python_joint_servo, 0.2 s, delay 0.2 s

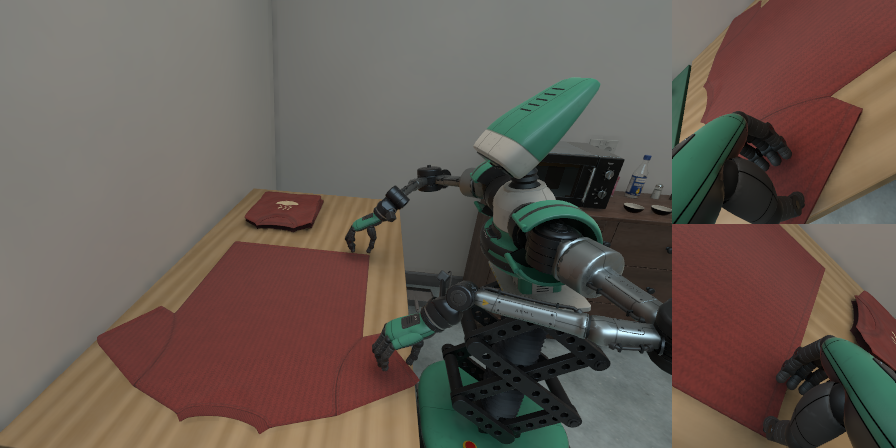R joints 84 52 -78 124 44 -82 71, 509 -122 836, 0 -1 -100, 100 0 0, 38, tips 15 21 124, 21 73 126, 4 74 125, -12 74 122, -27 76 109. L joints 99 113 -96 139 64 -51 36, 395 365 834, -1 -1 -100, -100 -1 1, 37, tips 15 -21 124, 21 -73 125, 4 -73 125, -12 -74 122, -27 -76 109. Torso joints 164. Base. Camera 481 982 1434, 10 -90 -42, -99 -13 4
right.servo_j([1.470, 0.911, -1.354, 2.172, 0.766, -1.435, 1.248])
right.gripper.move(0.038)
right.move_thumb(0.015, 0.021, 0.124)
right.move_index(0.021, 0.073, 0.126)
right.move_middle(0.004, 0.074, 0.125)
right.move_ring(-0.012, 0.074, 0.122)
right.move_little(-0.027, 0.076, 0.109)
left.servo_j([1.729, 1.969, -1.669, 2.430, 1.123, -0.887, 0.620])
left.gripper.move(0.037)
left.move_thumb(0.015, -0.021, 0.124)
left.move_index(0.021, -0.073, 0.125)
left.move_middle(0.004, -0.073, 0.125)
left.move_ring(-0.012, -0.074, 0.122)
left.move_little(-0.027, -0.076, 0.109)
torso.move(0.164)
base.move(0.000, 0.000, 0.000)

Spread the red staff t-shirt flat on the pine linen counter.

right.servo_j([1.461, 0.911, -1.359, 2.170, 0.752, -1.428, 1.252])
right.move_thumb(0.015, 0.020, 0.124)
right.move_middle(0.004, 0.073, 0.125)
left.servo_j([1.720, 1.968, -1.682, 2.428, 1.103, -0.871, 0.629])
